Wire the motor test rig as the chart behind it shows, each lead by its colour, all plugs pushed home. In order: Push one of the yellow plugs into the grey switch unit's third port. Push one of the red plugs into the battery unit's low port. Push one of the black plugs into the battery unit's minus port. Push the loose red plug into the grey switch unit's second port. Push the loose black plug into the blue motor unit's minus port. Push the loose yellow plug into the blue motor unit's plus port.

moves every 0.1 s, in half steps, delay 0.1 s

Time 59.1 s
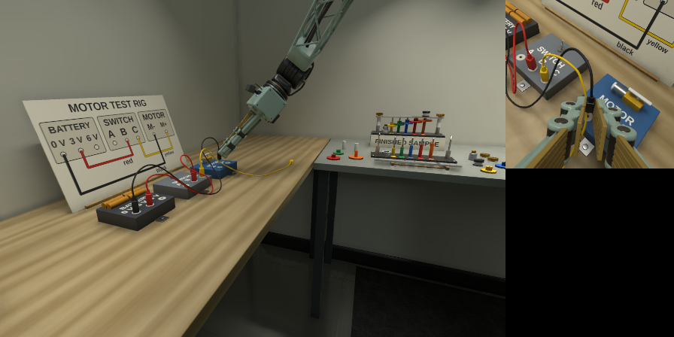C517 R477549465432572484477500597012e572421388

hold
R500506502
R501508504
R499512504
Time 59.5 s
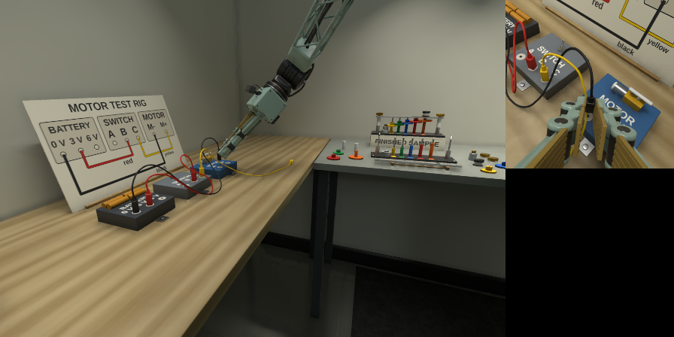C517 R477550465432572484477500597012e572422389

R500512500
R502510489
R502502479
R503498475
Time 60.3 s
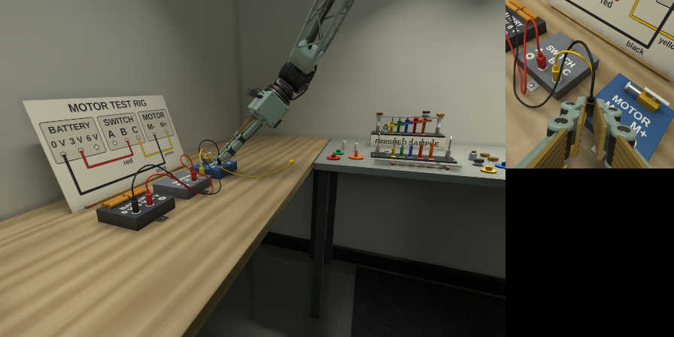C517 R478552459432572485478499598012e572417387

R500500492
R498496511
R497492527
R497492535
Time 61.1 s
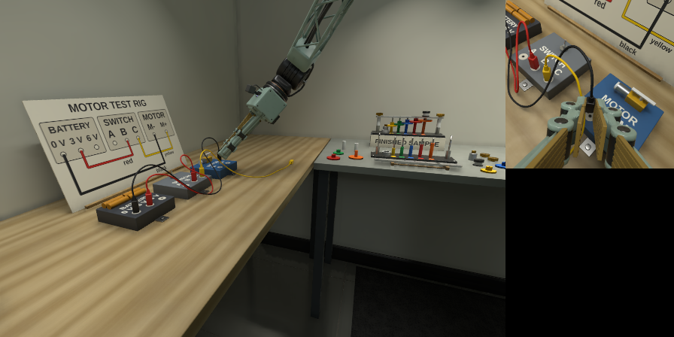C517 R477550465433572484477500597012e572421389

hold
hold
hold
R498506502498500498500
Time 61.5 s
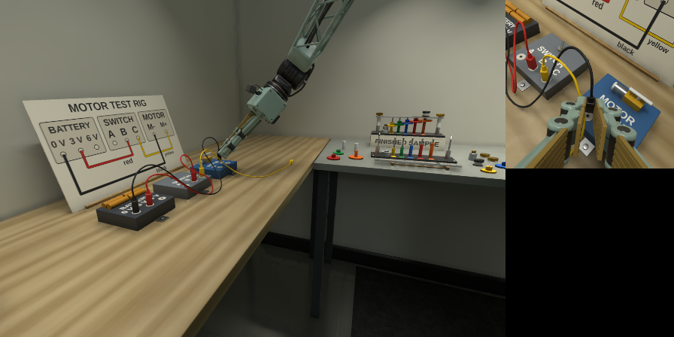C517 R477549465432572485477500597012e572421389

R499510504
R499512504
R500508500
R500504498
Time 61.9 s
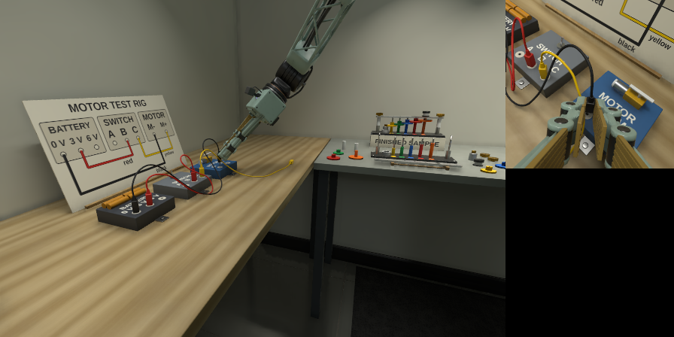C517 R477551466433572483477501597012e572424389

R501504496
R501506496
R500510498
R500514500
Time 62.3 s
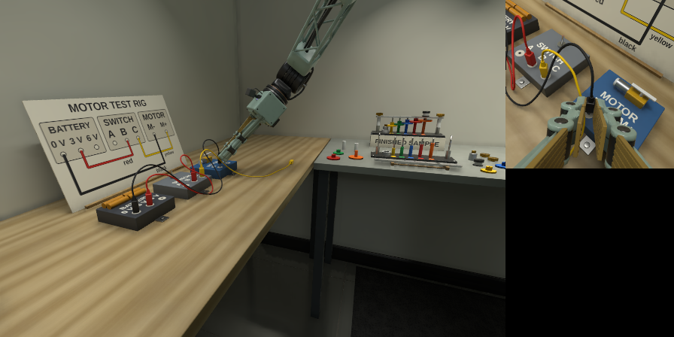C517 R477552465433572484477501597012e572424389

R500516500
R500520500
R500524500
R500524500
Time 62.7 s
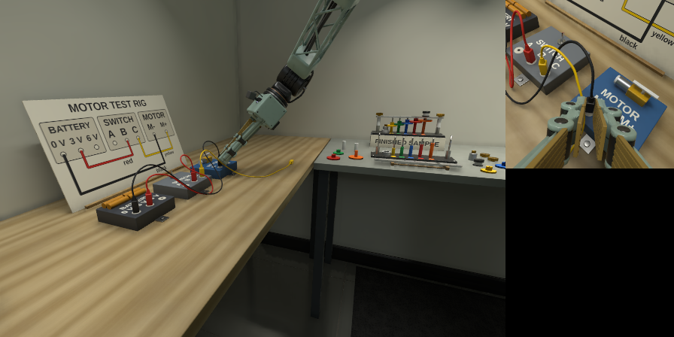C517 R477554465432572483477501597012e572426390

R500530498
R498530498
R498524498
hold
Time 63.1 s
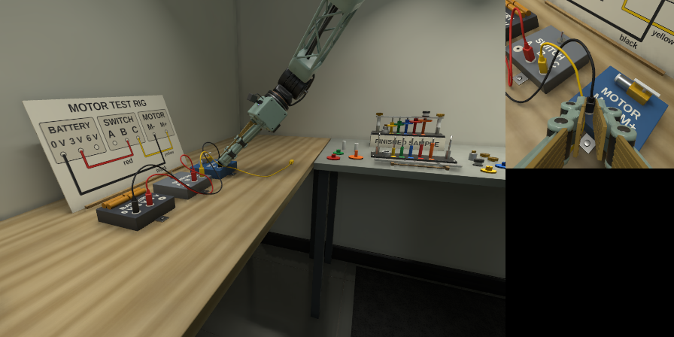C517 R477556465431571483477500597012e572428390

hold
R500516498
R500510498
R498508498
R500506498499500496500
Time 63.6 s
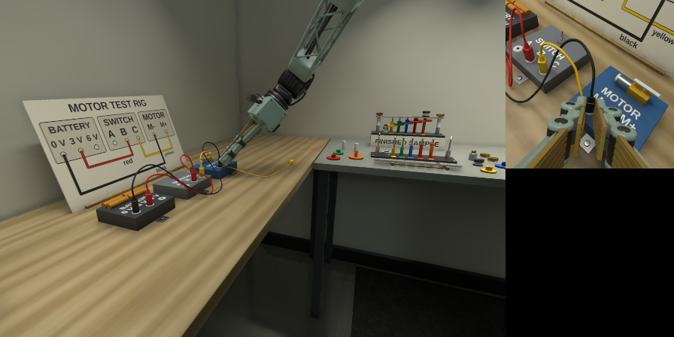C517 R477556465431571484477500597012e572427390

R500506500
hold
hold
R500506498500500498510
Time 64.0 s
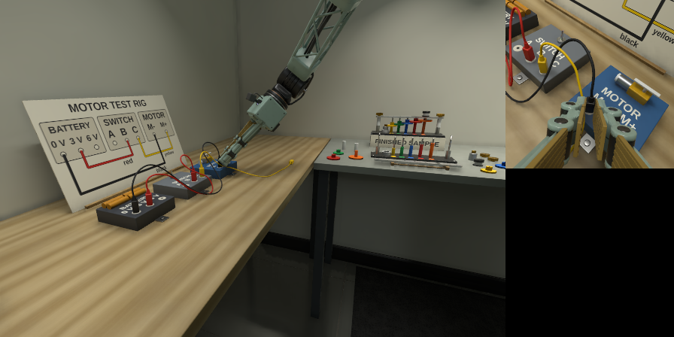C517 R477556465432571483477501597012e572427390

hold
hold
hold
hold
hold
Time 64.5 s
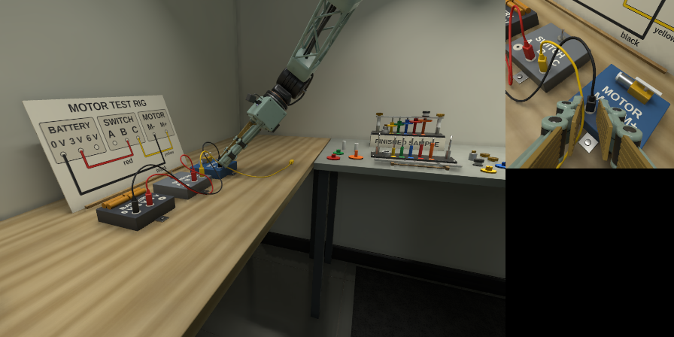C517 R477556465432572483477501597022e572428390

R507490503
R522474506
R528462507504498497500
R522462506508494490500
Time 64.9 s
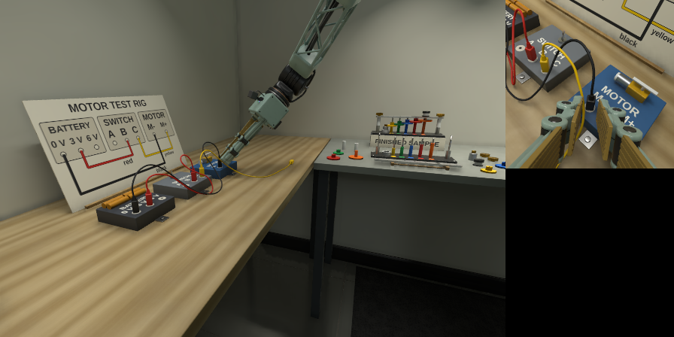C517 R480553466433572484477501597022e573425390

R516460507513490481500
R522454508518486474500
R529450511523484471500
R533454512523484471500
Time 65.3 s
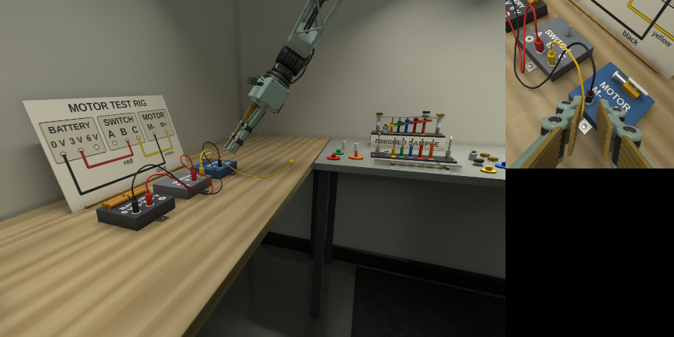C517 R485544467443581487469494595022e572414387

R538460515523484471500
R543464520523482469500
R546470520523482469500
R549478521525484469500
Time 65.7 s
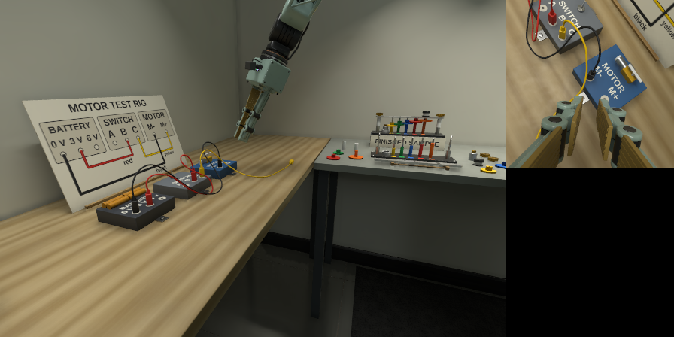C517 R493536471461592496456485589022e570402381

R551482523525484469500
R551486523525484469500
R554494524525484469500
R555498524525484469500
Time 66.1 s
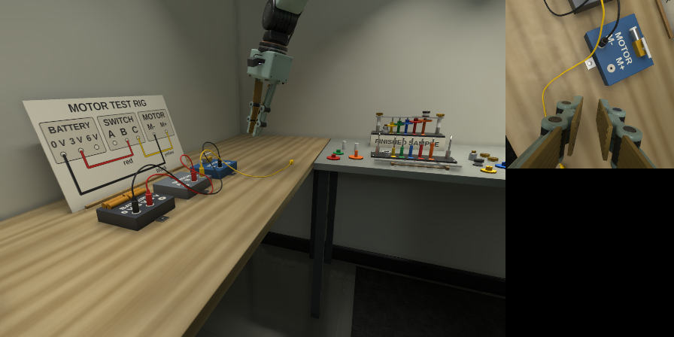C517 R504533475479597509443481580022e568393376

R554504526525486469500
R552510527525486469500
R554514526525484469500
R552518525525484469500
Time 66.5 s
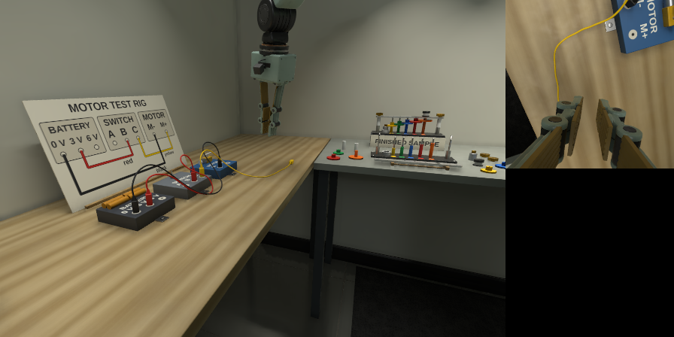C517 R516534481497597524430481569022e565389373

R547526524525486469500
R543530522525486471500
R541534521525486471500
R536536520525486471500
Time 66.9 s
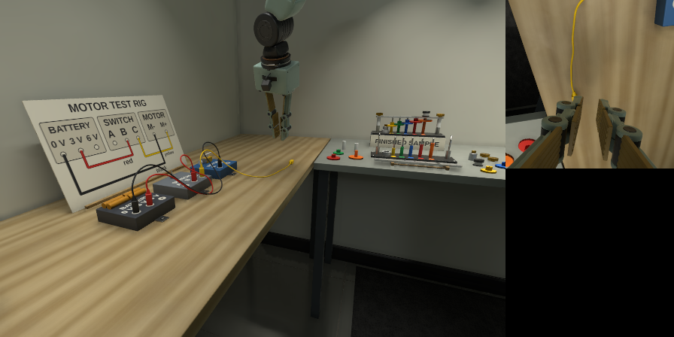C517 R526539486511591540420485557022e562389371

R528538519523486473500
R523540516522486475500
R519548515521486474500
R516554511523486473500
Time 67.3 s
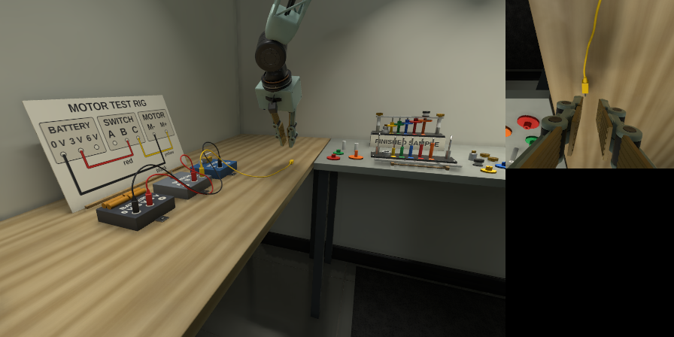C517 R532547489522581554412492547022e558394371

R510548510522488477500
R503534506517492484500
R499518504510496490500
hold
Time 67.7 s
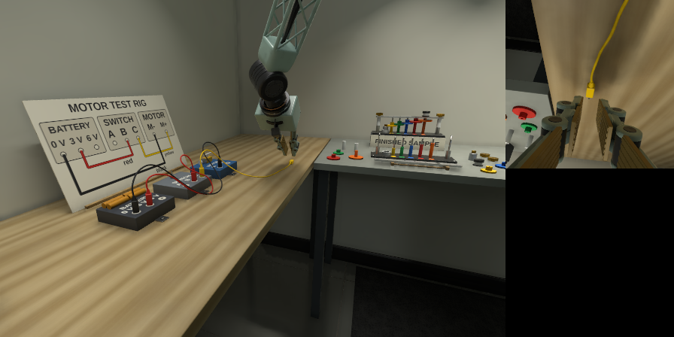C517 R534556491527571565408499539022e552404372

hold
hold
hold
R507520507
R511538514
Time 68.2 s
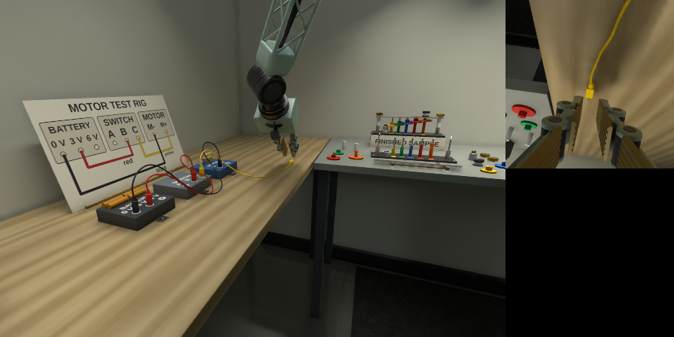C517 R534556491528569566408500539022e550406372

R511544516
R504528511
R501512506
R500508502
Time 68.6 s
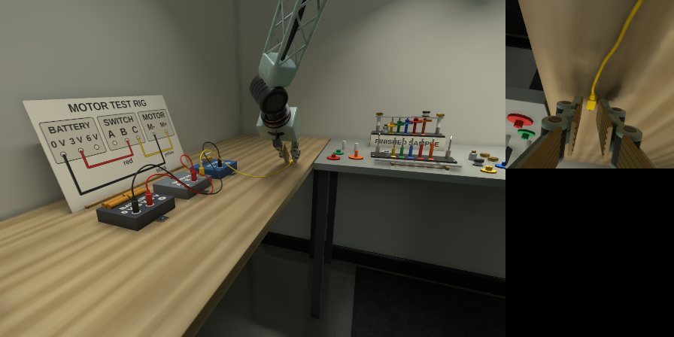C517 R536563494529570566408500539022e551413375

hold
R500500500
hold
hold
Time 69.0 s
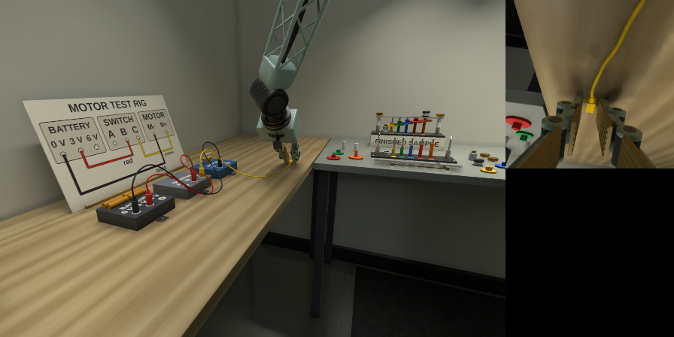C517 R536564494528569566408500539022e551414375

R500500500500500500478
hold
hold
hold
R498496500498500502500
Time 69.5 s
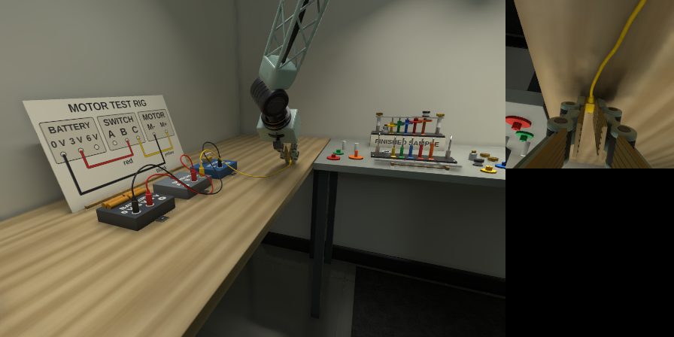C517 R536564494528569566408500539012e551414376

R498482500495504507500
R498464502490508512500
R494450501485510517500
R488442500479512520500
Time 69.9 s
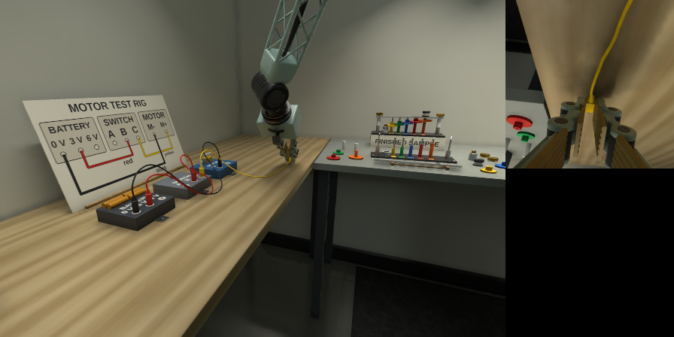C517 R536561495527572564409497542012e553410375

R481442496478512523500
R475446495478512525500
R470450491480514524500
R464450491478514525500
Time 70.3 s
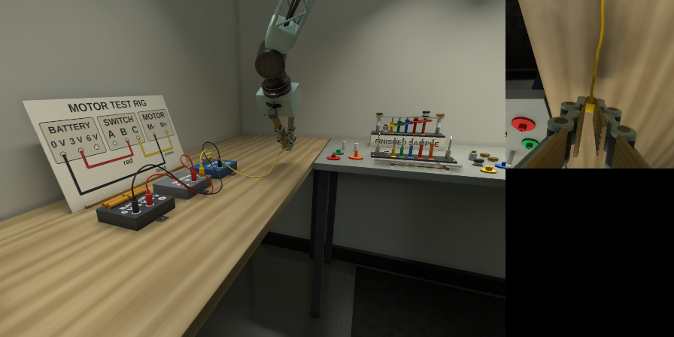C517 R532549494520584551414490550012e558400374

R455452488477514527500
R450456485477514529500
R444460482475514529500
R439466481475516529500
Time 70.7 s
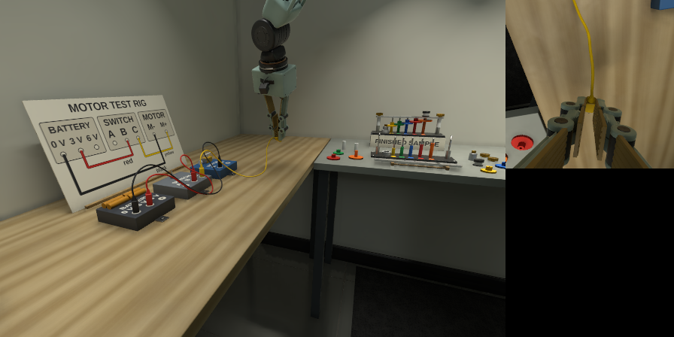C517 R523539491509593536423484562012e562395374

R437472479475516531500
R437478479475514531500
R437484477475514531500
R435492478473516532500
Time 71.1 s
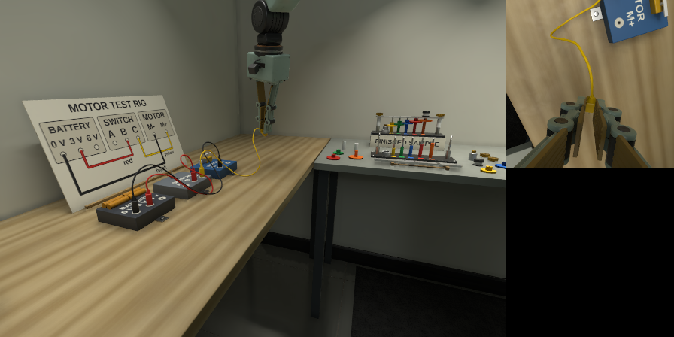C517 R510532487494598520434481573012e564397376

R439500477474516533500
R441504481476516533500
R445512480476516533500
R448518481475516531500
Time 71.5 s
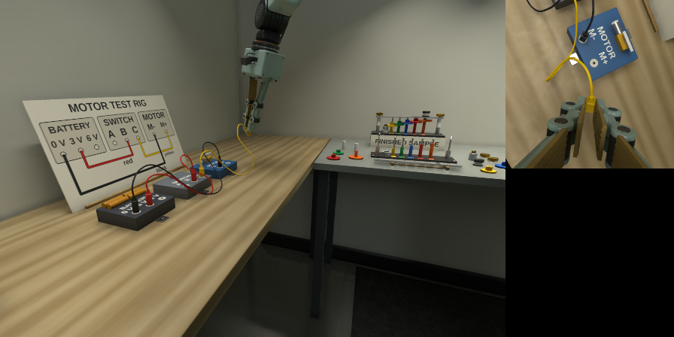C517 R497531483476597505448482583012e566404380

R454524482476516533500
R459532485476516533500
R468538490476516533500
R474544493476516533500
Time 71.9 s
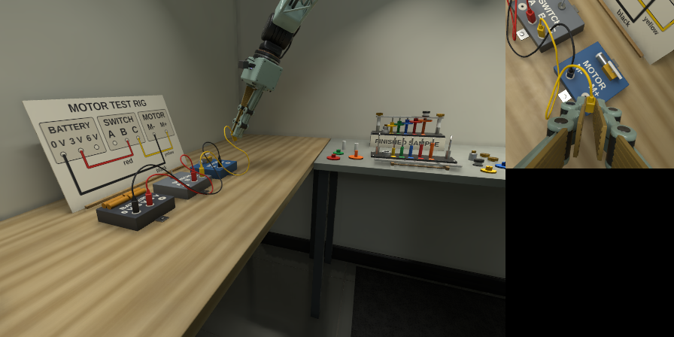C517 R487536479457590494462488591012e568414385

R485552495476516533500
R493554497477516531500
R500544500482512524500
R502530502489508516500
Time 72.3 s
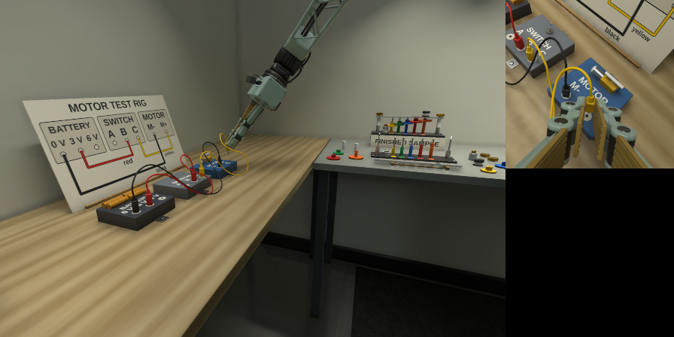C517 R482545478438578486474497597012e574428391

R502514502
hold
hold
hold
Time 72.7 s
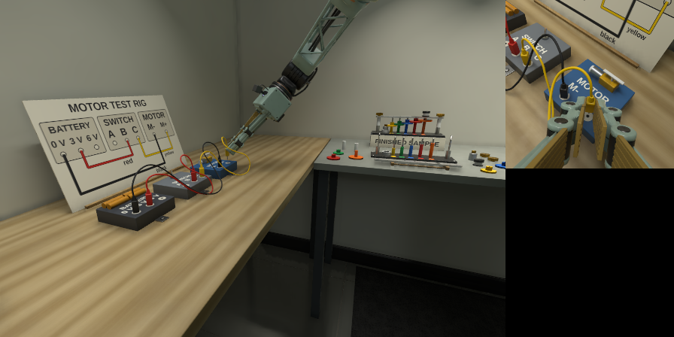C517 R483549478432572484478500597012e577434393

hold
hold
R500510500498500500500
R502518500496500499500
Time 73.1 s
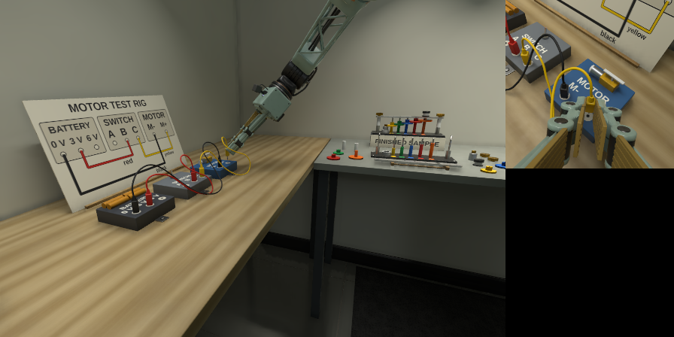C517 R483549478433572484478500597012e577433393

R500520500
R500514500
R500514500
R500518500
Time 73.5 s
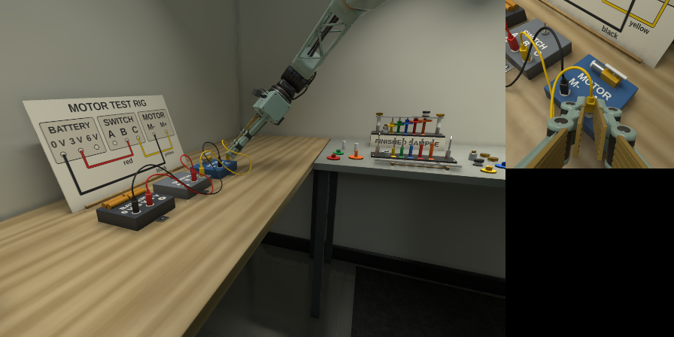C517 R483553478433572483477502597012e577438394

R500520500
R500524500
R500524500
R500530498
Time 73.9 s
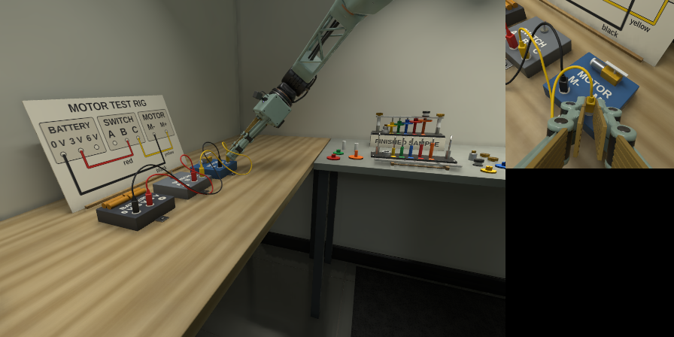C517 R483555478432571483477502597012e577441394

R500530498
R500524498
hold
hold
R500516498
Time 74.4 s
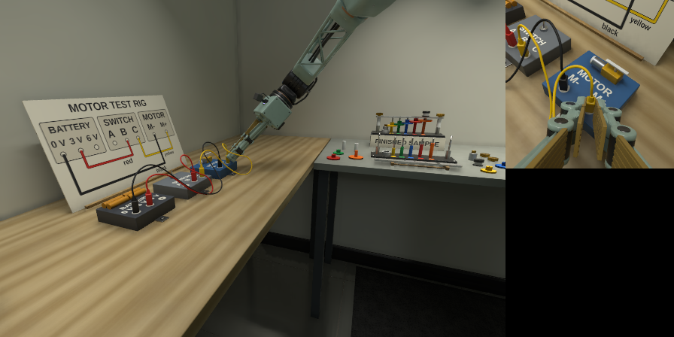C517 R483556478432571483477502597012e577442394

R500510498
R500506498
R500504498
hold
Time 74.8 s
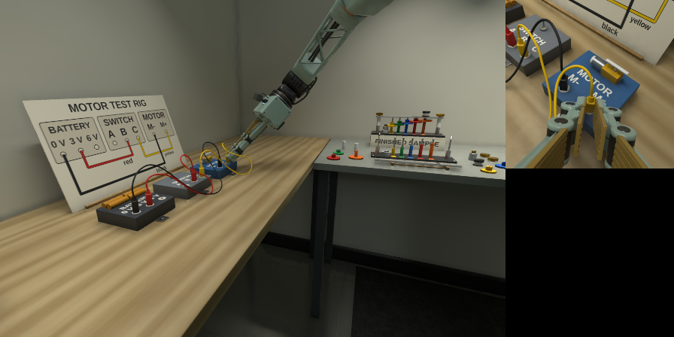C517 R483556478432571483478501597012e577441394

hold
R500504500498500498510
hold
hold
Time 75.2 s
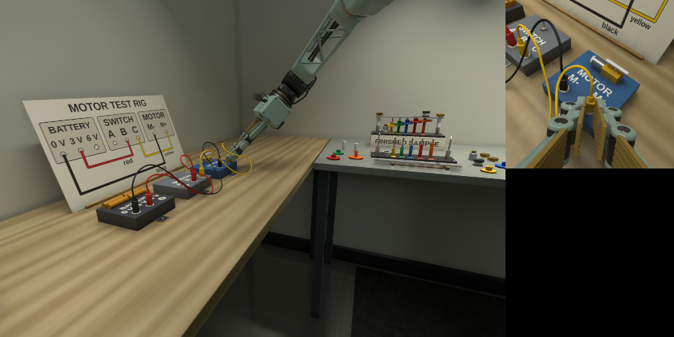C517 R483556478432572483478502597012e577441394

hold
hold
hold
R509492502
R521476504
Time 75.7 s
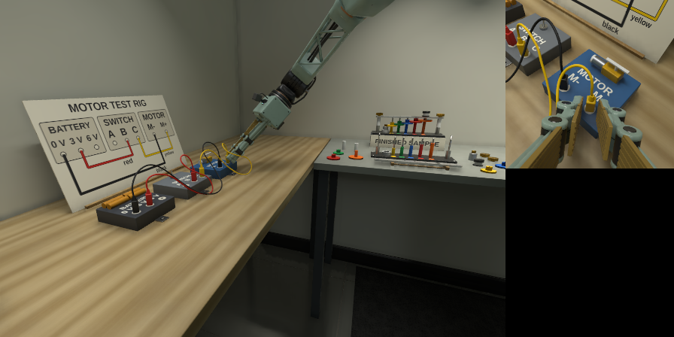C517 R483556478433572483478503597022e577442394

R534452510
R541434511
R543424510
R543420510
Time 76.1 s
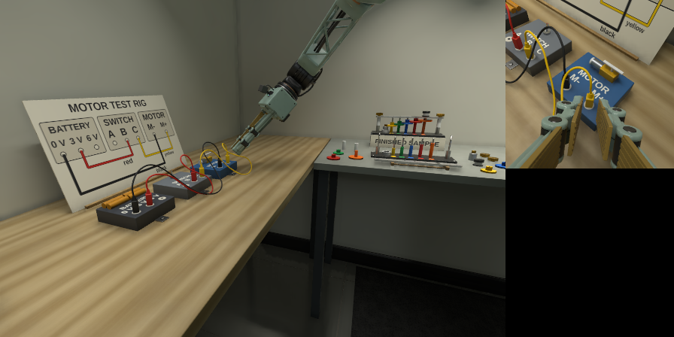C517 R489548480432572483478502598022e581433394

R543420510
R543422510
R541422511
R541424511
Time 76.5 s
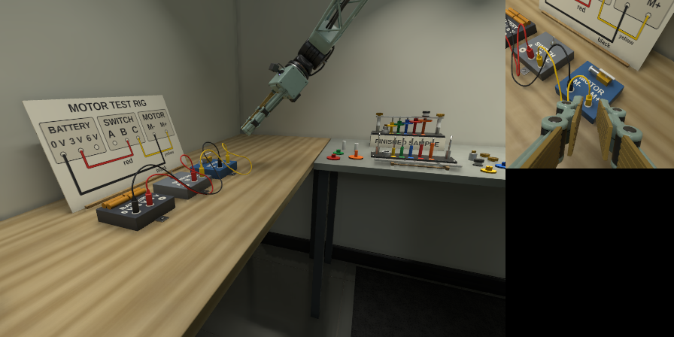C517 R498531482432572484479502598022e587420393

R536436509
R524456508500498500500
R511480502
R502494500
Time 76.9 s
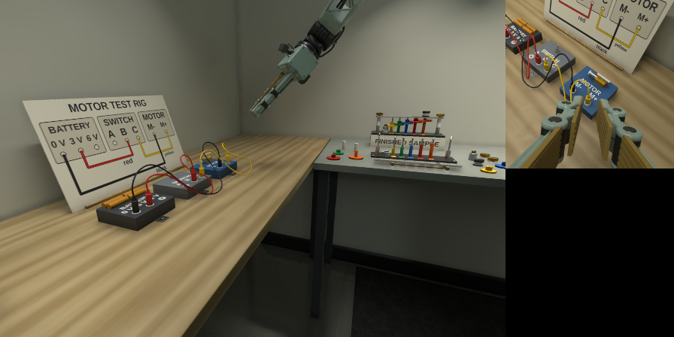C517 R506517484433572484478502598022e592411392

hold
hold
hold
hold
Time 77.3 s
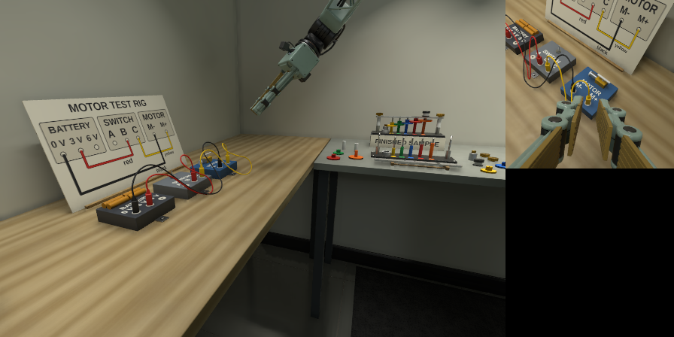C517 R506516484433572483478502597022e592411392

hold
hold
hold
hold
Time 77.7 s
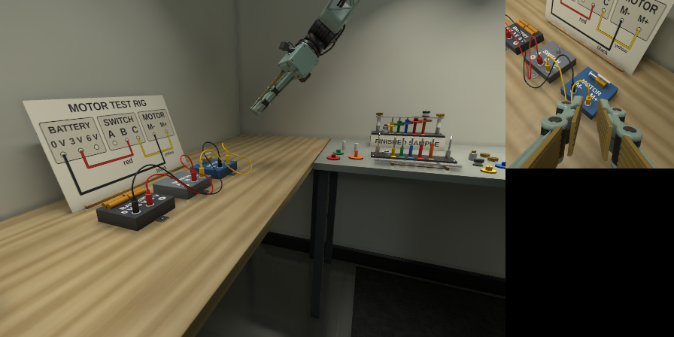C517 R506516484433572483478502597022e592411393

hold
hold
hold
hold
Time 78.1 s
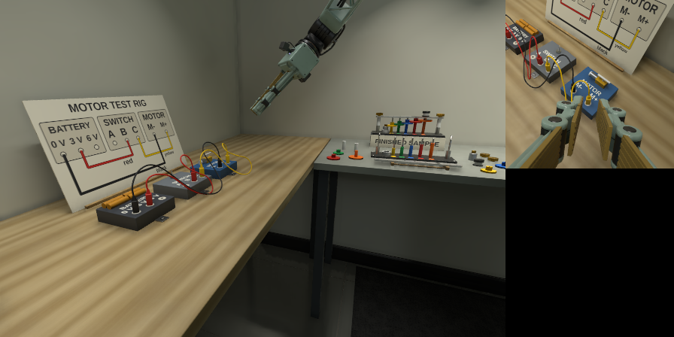C517 R506516484433572483478502597022e592411393

done
